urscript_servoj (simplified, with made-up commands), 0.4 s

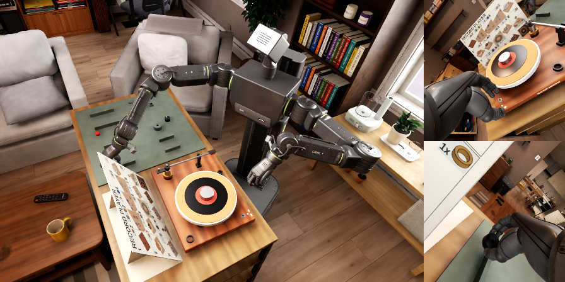R joints 100 42 -124 64 75 -45 60, 685 -369 62, 1 -1 -100, 92 -40 1, 28, tips 12 20 104, 20 60 105, 5 60 105, -8 35 48, -18 35 43. L joints 94 72 -83 136 72 -70 48, 434 198 177, 1 0 -100, -94 35 -1, 29, tips 12 -19 104, 20 -61 105, 5 -60 105, -8 -34 55, -18 -32 50. Torso joints 644. Base. Camera 1087 385 1067, -58 -36 -73, -58 81 6
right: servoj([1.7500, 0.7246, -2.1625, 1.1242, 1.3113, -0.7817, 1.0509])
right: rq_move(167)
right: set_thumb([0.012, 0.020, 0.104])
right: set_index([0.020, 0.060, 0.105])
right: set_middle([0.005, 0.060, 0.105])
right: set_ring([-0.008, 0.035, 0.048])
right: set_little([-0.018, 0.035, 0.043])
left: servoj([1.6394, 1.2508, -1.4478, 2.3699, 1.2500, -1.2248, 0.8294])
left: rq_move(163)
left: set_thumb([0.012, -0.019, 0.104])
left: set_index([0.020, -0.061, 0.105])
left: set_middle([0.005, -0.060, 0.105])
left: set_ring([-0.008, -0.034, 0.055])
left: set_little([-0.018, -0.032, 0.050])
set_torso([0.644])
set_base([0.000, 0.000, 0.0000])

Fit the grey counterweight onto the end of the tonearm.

right: servoj([1.8811, 0.8777, -2.1021, 1.5999, 1.1744, -0.8908, 1.0844])
right: rq_move(213)
right: set_thumb([0.014, 0.031, 0.102])
right: set_index([0.019, 0.054, 0.104])
right: set_middle([0.005, 0.055, 0.104])
right: set_little([-0.018, 0.035, 0.042])
left: servoj([1.6389, 1.2508, -1.4483, 2.3690, 1.2492, -1.2242, 0.8289])
left: rq_move(164)
left: set_ring([-0.009, -0.034, 0.055])
set_base([0.000, 0.000, 0.0002])
